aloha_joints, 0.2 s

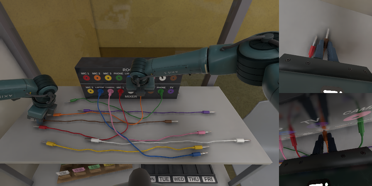R joints 98 6 -117 75 -103 60 -103, 590 -5 862, 45 -2 -89, 0 -100 2, 13. L joints 94 54 -119 93 -111 83 -46, 472 421 816, 0 48 -88, 100 0 0, 13. Torso joints 345. Base. Head 0 41. Camera 110 0 1281, 75 0 -66, 0 -100 0
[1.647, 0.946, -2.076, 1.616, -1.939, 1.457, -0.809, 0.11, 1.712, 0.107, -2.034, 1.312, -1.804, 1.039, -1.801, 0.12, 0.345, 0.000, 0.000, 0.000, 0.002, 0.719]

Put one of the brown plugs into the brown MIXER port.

[1.645, 0.940, -2.075, 1.605, -1.935, 1.456, -0.815, 0.00, 1.700, 0.099, -2.038, 1.268, -1.829, 1.011, -1.811, 0.00, 0.345, 0.000, 0.000, 0.000, 0.001, 0.719]
